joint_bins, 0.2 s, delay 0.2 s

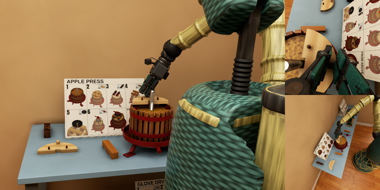R joints 160 21 9 112 7 -36 112, 711 -184 254, 23 44 -87, 88 -48 -1, 15. Torso joints 484. Camera -387 574 591, 80 -54 -26, -55 -83 5

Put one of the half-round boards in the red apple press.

127 128 128 129 128 130 127 0 128
